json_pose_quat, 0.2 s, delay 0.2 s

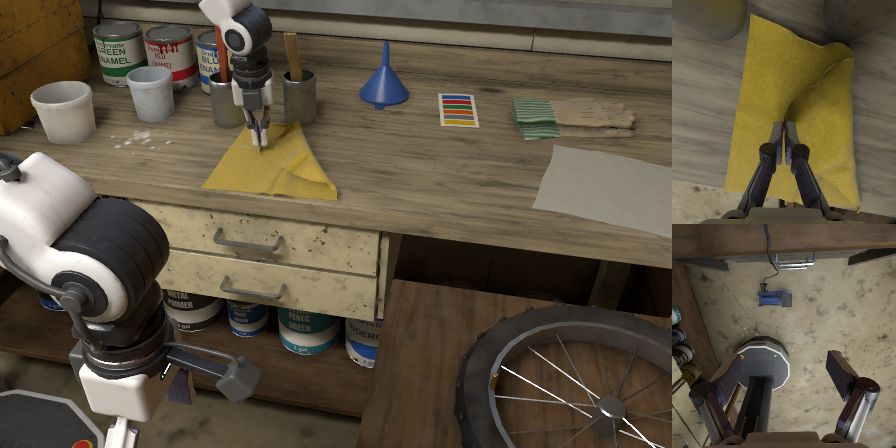R 680 -247 119, 0 0 -100, 0 -100 0, 96. L 537 476 35, 0 13 -99, 97 23 3, 2. Camera 910 -545 619, -17 79 -59, 98 21 0
{"right": {"position": [0.680, -0.247, 0.119], "rotation": [0.002, 1.000, 0.000, -0.001], "gripper": 0.096}, "left": {"position": [0.537, 0.476, 0.035], "rotation": [0.041, -0.619, -0.783, -0.048], "gripper": 0.002}}

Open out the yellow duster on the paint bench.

{"right": {"position": [0.679, -0.248, 0.119], "rotation": [0.001, 1.000, 0.000, 0.000]}, "left": {"position": [0.579, 0.481, 0.093], "rotation": [0.112, -0.590, -0.784, -0.159], "gripper": 0.005}}
